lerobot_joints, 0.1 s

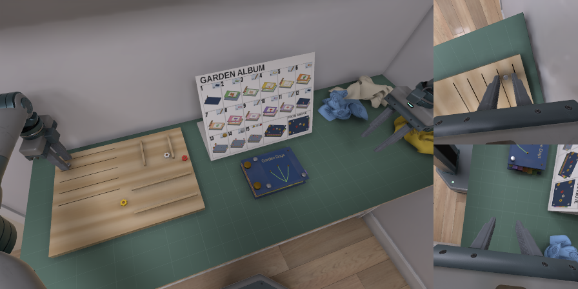R joints 74 82 -65 111 -76 91 -60, 469 -465 939, 0 26 -97, 100 0 0, 50. L joints 88 40 -96 44 94 -84 -96, 760 493 844, -1 0 -100, 98 -17 -1, 30. Torso joints 635. Base. Camera 223 143 1522, 54 -19 -82, -32 -95 1
{"right_j1.pos": 73.9, "right_j2.pos": 82.3, "right_j3.pos": -65.4, "right_j4.pos": 111.1, "right_j5.pos": -75.9, "right_j6.pos": 91.4, "right_j7.pos": -60.5, "right_grip.pos": 39, "left_j1.pos": 88.2, "left_j2.pos": 39.5, "left_j3.pos": -95.5, "left_j4.pos": 44.1, "left_j5.pos": 93.8, "left_j6.pos": -84.4, "left_j7.pos": -95.5, "left_grip.pos": 23, "t1.pos": 634.9, "forward.pos": 0.0, "left.pos": 0.0, "turn_left.pos": 0.0}

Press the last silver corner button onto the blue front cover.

{"right_j1.pos": 73.9, "right_j2.pos": 82.3, "right_j3.pos": -65.4, "right_j4.pos": 111.1, "right_j5.pos": -75.9, "right_j6.pos": 91.4, "right_j7.pos": -60.5, "right_grip.pos": 39, "left_j1.pos": 87.2, "left_j2.pos": 39.5, "left_j3.pos": -95.3, "left_j4.pos": 44.0, "left_j5.pos": 93.6, "left_j6.pos": -83.6, "left_j7.pos": -95.5, "left_grip.pos": 23, "t1.pos": 634.9, "forward.pos": 0.0, "left.pos": 0.0, "turn_left.pos": 0.0}
